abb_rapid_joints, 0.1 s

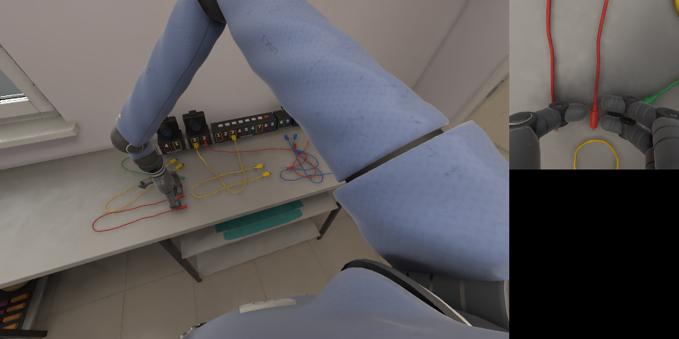R joints 110 -8 -135 99 -46 14 -167, 666 134 3, 1 -10 -100, 100 0 1, 17, tips 0 -21 159, 15 19 159, -15 19 160. Torso joints 757. Base. Head -19 49. Camera 131 -26 710, 62 -21 -76, -32 -95 0
MoveAbsJ [110.3,-8.2,-135.4,98.9,-45.6,14.2,-166.7], vmax, fine, tool0;
g_MoveTo 17.1;
Set_thumb [0.0,-20.6,158.5];
Set_index [15.2,18.8,159.3];
Set_middle [-15.2,19.2,160.2];
Set_torso [756.9];
Set_base [0.0,0.0,0.0];
Set_head [-18.6,48.8];

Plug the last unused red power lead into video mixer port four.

MoveAbsJ [110.3,-8.3,-135.5,98.8,-45.7,14.2,-166.7], vmax, fine, tool0;
g_MoveTo 14.4;
Set_thumb [0.0,-18.6,158.5];
Set_index [15.2,16.9,160.3];
Set_middle [-15.2,16.2,160.2];
